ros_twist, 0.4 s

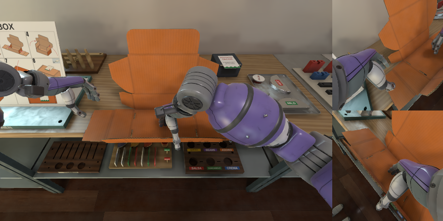R 436 -10 893, -27 -1 -96, 89 38 -25, 96, tips 15 -12 123, 21 106 124, 4 106 125, -13 107 121. L 505 247 953, 0 -22 -98, -96 29 -7, 54, tips 15 -13 124, 21 -81 125, 4 -82 125, -13 -84 122. Base. Head 0 48. Camera 168 0 1301, 67 0 -74, 0 -100 0

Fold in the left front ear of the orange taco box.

right_twist: {linear: {x: -0.011, y: -0.006, z: -0.067}, angular: {x: 0.02, y: -0.06, z: 0.01}}
right_gripper: {position: 0.096}
right_thumb: {thumb_x: 0.000, thumb_y: 0.000, thumb_z: 0.000}
right_index: {index_x: 0.000, index_y: 0.000, index_z: 0.000}
right_middle: {middle_x: 0.000, middle_y: 0.000, middle_z: 0.000}
right_ring: {ring_x: 0.000, ring_y: 0.000, ring_z: 0.000}
left_twist: {linear: {x: -0.085, y: -0.068, z: 0.035}, angular: {x: -0.45, y: -0.03, z: -0.14}}
left_gripper: {position: 0.046}
left_thumb: {thumb_x: 0.000, thumb_y: 0.001, thumb_z: 0.000}
left_index: {index_x: 0.000, index_y: 0.004, index_z: 0.000}
left_middle: {middle_x: 0.000, middle_y: 0.003, middle_z: 0.000}
left_ring: {ring_x: 0.000, ring_y: 0.011, ring_z: 0.000}
cmd_vel: {linear: {x: 0.000, y: 0.000}, angular: {z: 0.000}}
head: {pan: 0.00, tilt: 0.00}
